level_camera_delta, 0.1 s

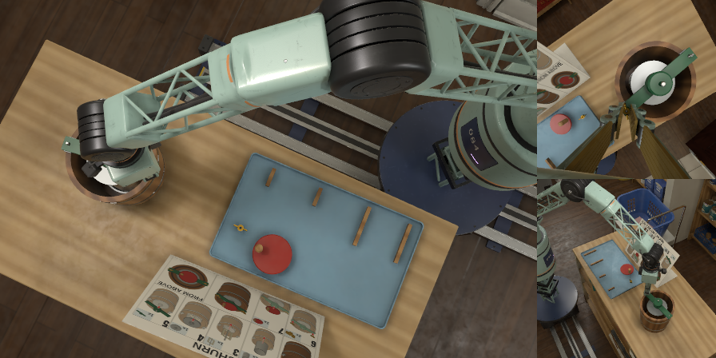R -256 1271 209, 1 100 -1, -42 1 91, 14. Base. Camera 1506, 1 99 14, 100 -1 0

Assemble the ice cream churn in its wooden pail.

R500499500500513500530 B500500500
